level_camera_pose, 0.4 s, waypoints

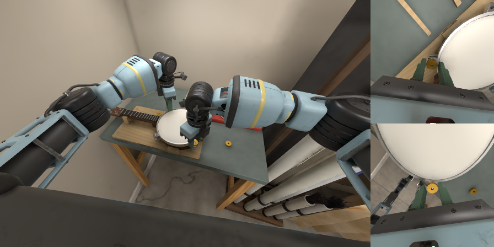R 37 426 280, -1 100 0, 69 1 72, 31. L -80 426 491, -1 100 -1, 32 -1 -95, 31. Base. Camera 501, 0 75 66, 100 0 0
R509606320499600500569501572031 L480607373499600499532499405031 B500500500

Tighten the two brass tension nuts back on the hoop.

R509607320499600501597501525020 L480607373499600499478499403020
